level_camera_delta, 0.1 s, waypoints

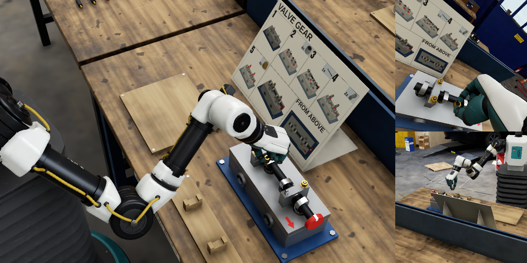R 173 1028 784, 0 100 0, 97 0 23, 2, tips 15 35 124, 16 57 126, 7 45 62, -10 43 56, -22 42 51. Base. Camera 1197, 0 76 64, 100 0 0

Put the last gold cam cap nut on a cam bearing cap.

R535501441499544500499t502510497i501489496m500500500r501499500l501499501 B500500501
